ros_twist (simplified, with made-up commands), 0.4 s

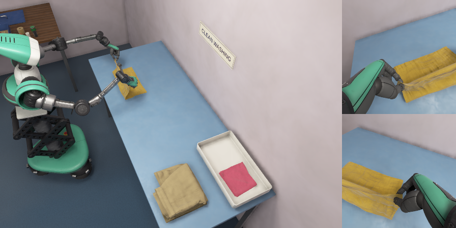R 687 -162 938, -16 40 -90, 98 0 -17, 0, tips 16 41 123, 16 52 125, 6 45 63, -10 43 56, -22 42 51. L 679 166 937, -15 -41 -90, -99 -1 17, 0, tips 15 -39 124, 17 -52 124, 7 -45 63, -10 -43 56, -22 -42 51. Base. Camera 346 -1562 2320, 28 57 -77, 91 -42 2

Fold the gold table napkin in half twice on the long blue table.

right_twist: {linear: {x: -0.039, y: 0.000, z: -0.001}, angular: {x: 0.00, y: 0.00, z: 0.00}}
right_gripper: {position: 0.000}
right_thumb: {thumb_x: 0.000, thumb_y: 0.000, thumb_z: 0.000}
right_index: {index_x: 0.000, index_y: 0.000, index_z: 0.000}
right_middle: {middle_x: 0.000, middle_y: 0.000, middle_z: 0.000}
right_ring: {ring_x: 0.000, ring_y: 0.000, ring_z: 0.000}
right_little: {little_x: 0.000, little_y: 0.000, little_z: 0.000}
left_twist: {linear: {x: -0.039, y: -0.001, z: 0.001}, angular: {x: 0.00, y: 0.00, z: 0.00}}
left_gripper: {position: 0.000}
left_thumb: {thumb_x: 0.000, thumb_y: 0.000, thumb_z: 0.000}
left_index: {index_x: 0.000, index_y: 0.000, index_z: 0.000}
left_middle: {middle_x: 0.000, middle_y: 0.000, middle_z: 0.000}
left_ring: {ring_x: 0.000, ring_y: 0.000, ring_z: 0.000}
left_little: {little_x: 0.000, little_y: 0.000, little_z: 0.000}
cmd_vel: {linear: {x: 0.035, y: 0.000}, angular: {z: 0.000}}
